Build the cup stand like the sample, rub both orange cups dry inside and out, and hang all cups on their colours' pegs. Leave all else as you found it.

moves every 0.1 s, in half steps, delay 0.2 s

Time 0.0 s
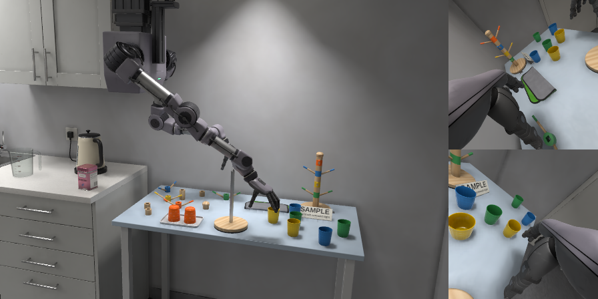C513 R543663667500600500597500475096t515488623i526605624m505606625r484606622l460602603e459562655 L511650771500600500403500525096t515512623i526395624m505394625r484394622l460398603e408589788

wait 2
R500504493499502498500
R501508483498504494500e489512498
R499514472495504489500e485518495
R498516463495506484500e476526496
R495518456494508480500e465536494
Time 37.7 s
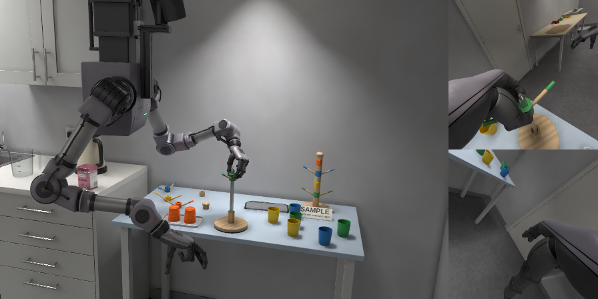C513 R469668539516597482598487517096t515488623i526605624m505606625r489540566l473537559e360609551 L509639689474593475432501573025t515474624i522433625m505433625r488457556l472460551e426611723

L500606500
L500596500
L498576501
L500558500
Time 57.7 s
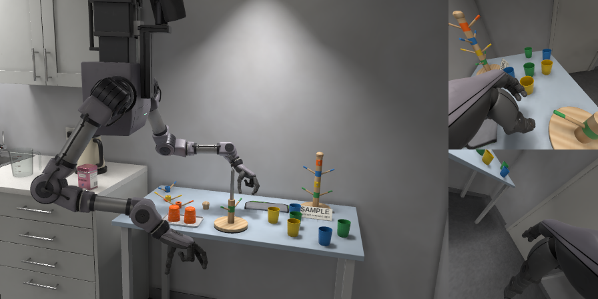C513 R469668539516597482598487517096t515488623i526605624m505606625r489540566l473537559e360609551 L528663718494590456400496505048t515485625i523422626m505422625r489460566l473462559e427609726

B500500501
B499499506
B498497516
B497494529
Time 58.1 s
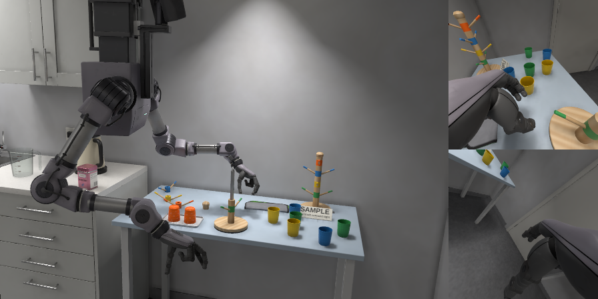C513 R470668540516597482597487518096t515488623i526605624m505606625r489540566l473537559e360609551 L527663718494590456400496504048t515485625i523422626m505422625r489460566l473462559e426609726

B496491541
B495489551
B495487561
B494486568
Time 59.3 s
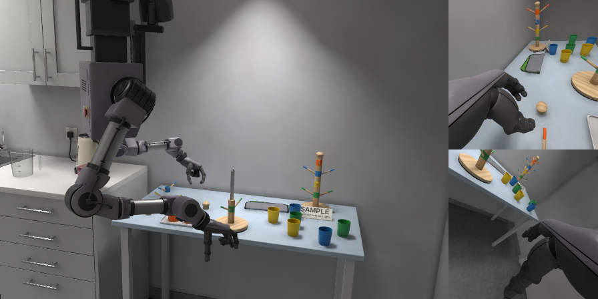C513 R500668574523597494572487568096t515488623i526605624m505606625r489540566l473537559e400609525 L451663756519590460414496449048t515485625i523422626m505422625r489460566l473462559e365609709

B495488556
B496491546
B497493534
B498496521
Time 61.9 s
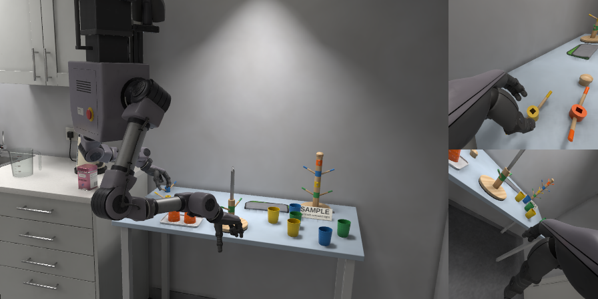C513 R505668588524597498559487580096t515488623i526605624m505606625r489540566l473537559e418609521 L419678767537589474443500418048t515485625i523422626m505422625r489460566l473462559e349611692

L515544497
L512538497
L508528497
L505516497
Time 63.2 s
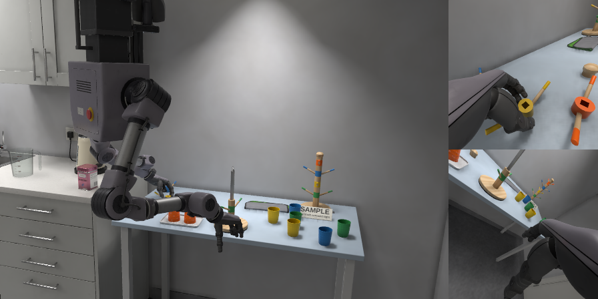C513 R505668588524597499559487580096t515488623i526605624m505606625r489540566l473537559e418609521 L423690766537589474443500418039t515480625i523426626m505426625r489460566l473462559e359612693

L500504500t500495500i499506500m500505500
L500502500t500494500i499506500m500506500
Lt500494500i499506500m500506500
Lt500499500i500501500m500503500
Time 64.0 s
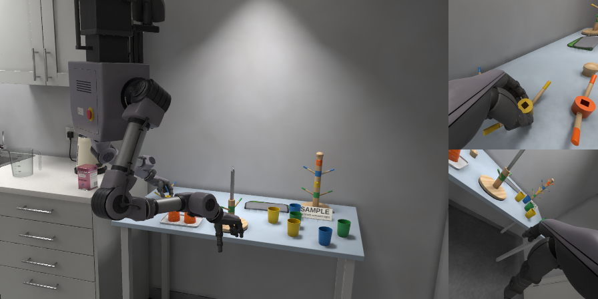C513 R505668588524597498559487580096t515488623i526605624m505606625r489540566l473537559e418609521 L423691766537589474443500418027t515475625i522433626m505433625r489460565l473462559e360612693

Lt501487497i499507498m500506498r500500497
Lr500500497l500500498
Ll500500498
Lr500500497l500500498
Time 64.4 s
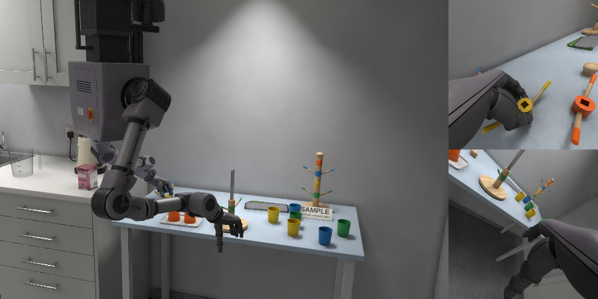C513 R505668588524597498559487580096t515488623i526605624m505606625r489540566l473537559e418609521 L423691766537589474443500418026t514474624i522433626m505433625r489460561l473462556e360612693

L502496499
L506474498r500499497l500499498
L512448497500502500500
L527428494499504498500
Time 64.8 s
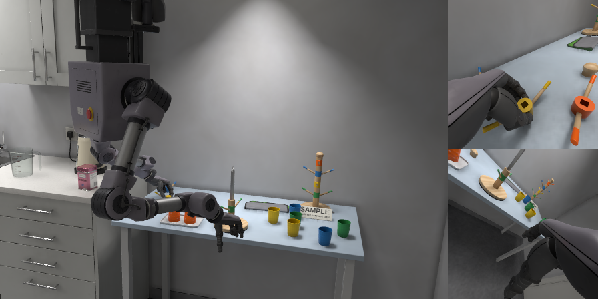C513 R505668588524597498559487580096t515488623i526605624m505606625r489540566l473537559e418609521 L423689766537589474443500418026t514474624i522433625m505433625r489460558l473462554e359612693

L545420488496506498500t502487497r500499499l500499498
L567418482496510498500
L580420479496512498500
L577430479496512498500r500499499l500499499
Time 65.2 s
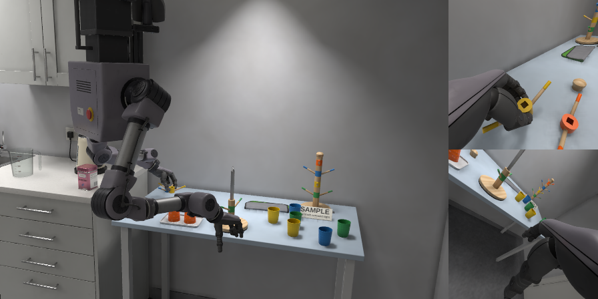C513 R505668588524597498559487580096t515488623i526605624m505606625r489540566l473537559e418609521 L432673764537588471439499420026t514474624i522433626m505433625r488458557l472461551e357613691

L566442481498510497500
L546460487499506498500
L532472491499504498500
L517486496
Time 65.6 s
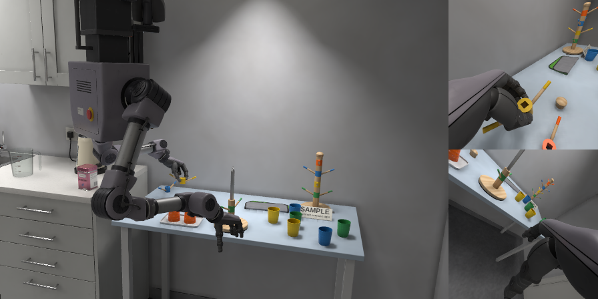C513 R505668588524597498559487580096t515488623i526605624m505606625r489540566l473537559e417609521 L446660760536587467434499425026t515474624i522433626m505433625r488457556l472460550e365613691

hold
hold
hold
B497497500
B490489499
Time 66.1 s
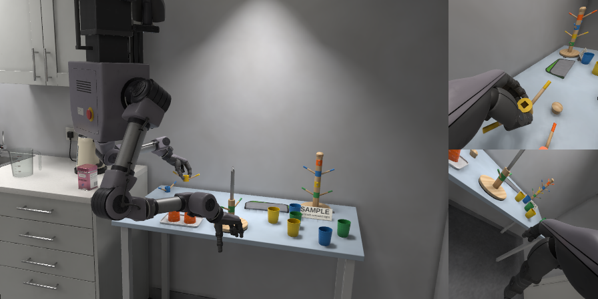C513 R505668588524597498559487580096t515488623i526605624m505606625r489540566l473537559e418609521 L448659759536587467434499425026t515474624i522433626m505433625r488457556l472460550e366613691

B479477499
B470466499
B463458499
B462457499
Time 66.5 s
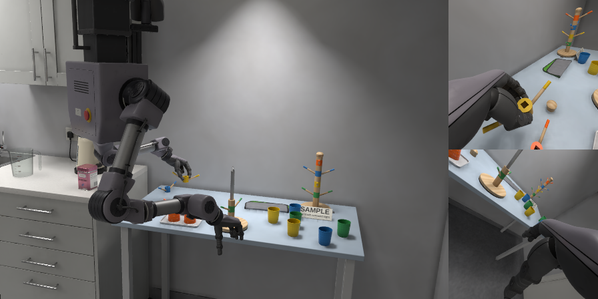C513 R505668577524597498559487580096t515488623i526605624m505606625r489540566l473537559e417609510 L448658748536587467433499425026t515474624i522433626m505433625r488457556l472460550e366613680

B463460499
B469466499
B478475499
B490488499
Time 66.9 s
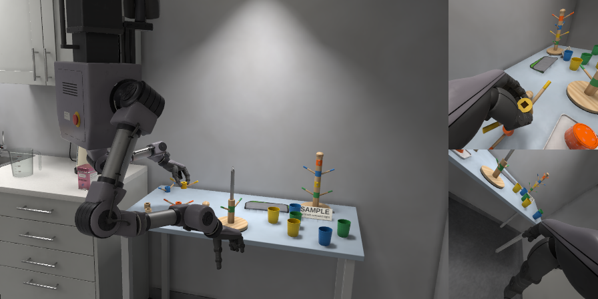C513 R504668554524597498559487580096t515488623i526605624m505606625r489540566l473537559e416609488 L448659725536587466433499426026t515474624i522433626m505433625r488457556l472460550e366613658

hold
hold
hold
hold
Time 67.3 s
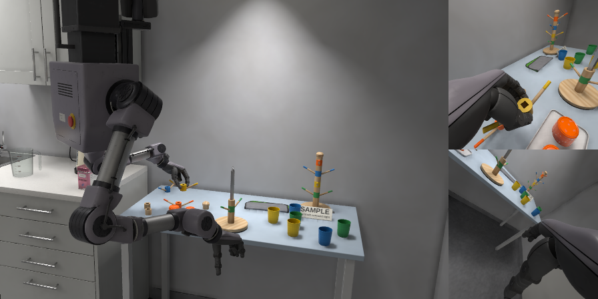C513 R504668550524597499559487579096t515488623i526605624m505606625r489540566l473537559e416609484 L448658722536587467433499426026t515474624i522433626m505433625r488457556l472460550e366613654

hold
hold
L520482494500502500500
L543462486500506500500
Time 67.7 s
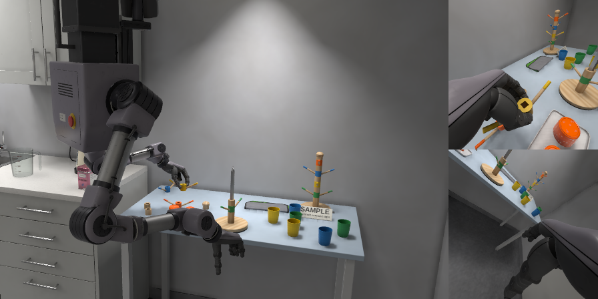C513 R505668550524597498559487579096t515488623i526605624m505606625r489540566l473537559e416609484 L448659721536587466433499426026t515474624i522433626m505433625r488457556l472460550e366613654

L565444482499508498500
L576436477499510498500
L581428474500512500500
L585426469500512500500
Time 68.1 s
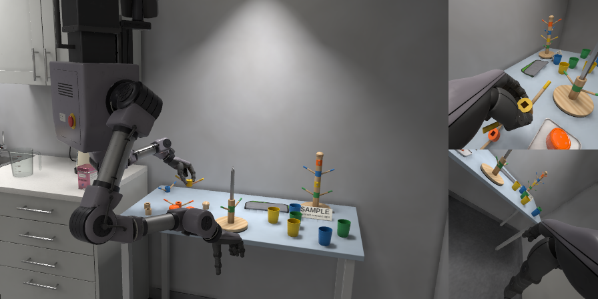C513 R504668550524597498559487579096t515488623i526605624m505606625r489540566l473537559e416609484 L460649718535587464429499429026t515474624i522433626m505433625r488457556l472460550e375612654

L587422465500512500500
L586424463501512502500
L584426460501514502500
L584428457503514501500
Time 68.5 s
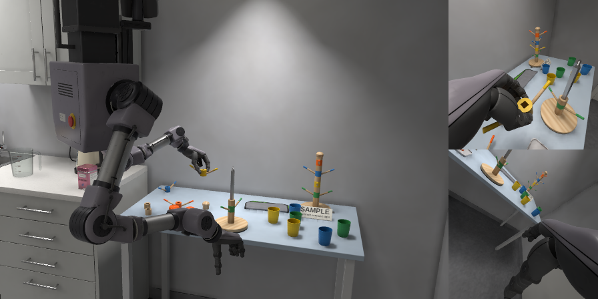C513 R505668550524597498559487579096t515488623i526605624m505606625r489540566l473537559e416609484 L478633710531587462423499436026t515474624i522433626m505433625r488457556l472460550e393609653

L585428452503514501500
L582434449504514502500
L573442450504514502500
L558454457503512501500
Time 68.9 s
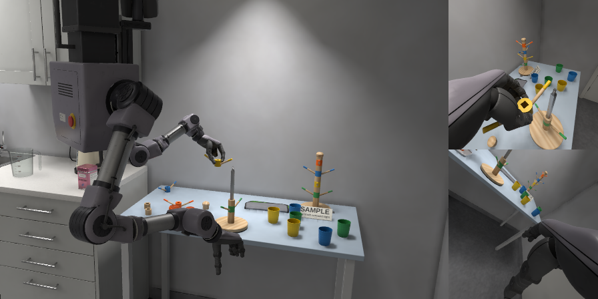C513 R505668550524597498559487579096t515488623i526605624m505606625r489540566l473537559e416609484 L495618701526588461417500444026t515474624i522433626m505433625r488457556l472460550e410601649

L538472470503508501500
L524482482
L512490490500502500500
L505496497
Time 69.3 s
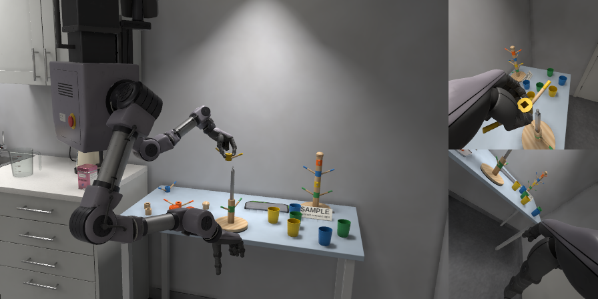C513 R505668550524597498559487579096t515488623i526605624m505606625r489540566l473537559e416609484 L504611694523589461414500449026t515474624i522433626m505433625r488457556l472460550e419596646

L502500499
hold
hold
hold
L506508491500498500500
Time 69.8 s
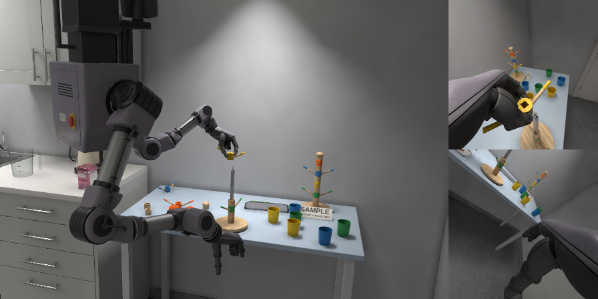C513 R505668550524597498559487579096t515488623i526605624m505606625r489540566l473537559e416609484 L505611693523589460414500449026t515474624i522433626m505433625r488457556l472460550e420596646

L512516482500496500500
L515526476500496500500
L513530480500496500500
L510532486
L505532492
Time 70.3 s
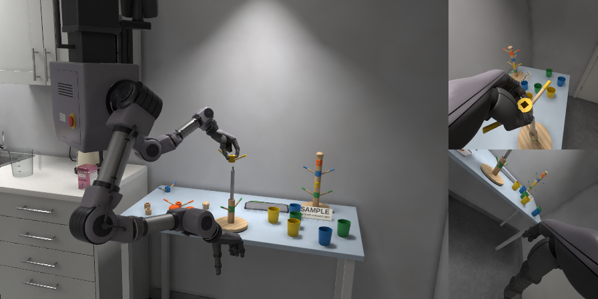C513 R505668550524597498559487579096t515488623i526605624m505606625r489540566l473537559e416609484 L507614690524589461415500447026t515474624i522433626m505433625r488457556l472460550e421597641

L501532497
L500530500
L501530502
L498528501
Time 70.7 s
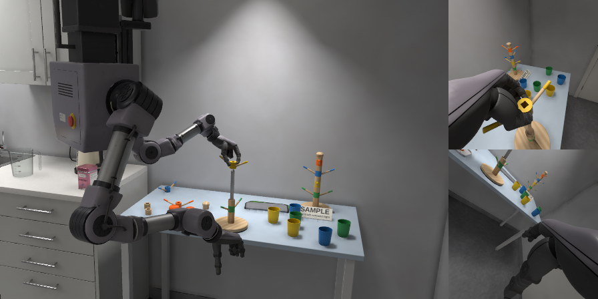C513 R504668550524597498559487579096t515488623i526605624m505606625r489540566l473537559e416609484 L508621688524589461415500447026t515474624i522433626m505433625r488457556l472460550e420599639

L498522501
L500514500
hold
L500502500
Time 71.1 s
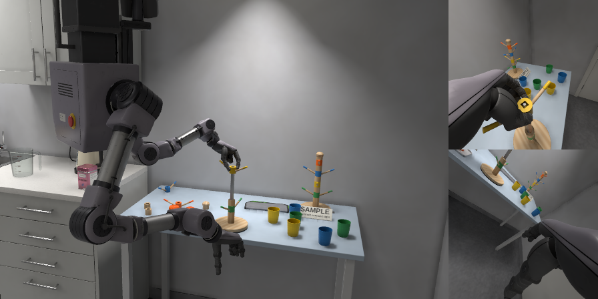C513 R504668550524597498559487579096t515488623i526605624m505606625r489540566l473537559e416609484 L508626689524589461415500447026t515474624i522433626m505433625r488457556l472460550e419599639

hold
hold
L500532500
L500568500
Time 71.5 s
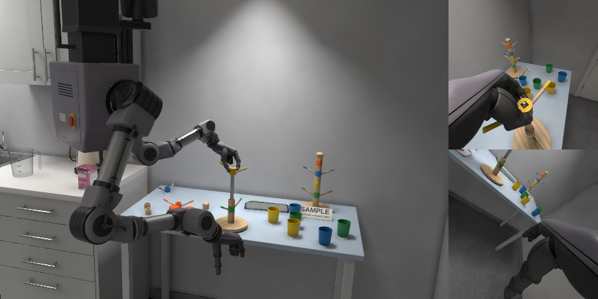C513 R505668550524597498559487579096t515488623i526605624m505606625r489540566l473537559e416609484 L508627689524589461415500447026t515474624i522433626m505433625r488457556l472460550e419600639

L499598498
L500608500
L500602500
L499584498
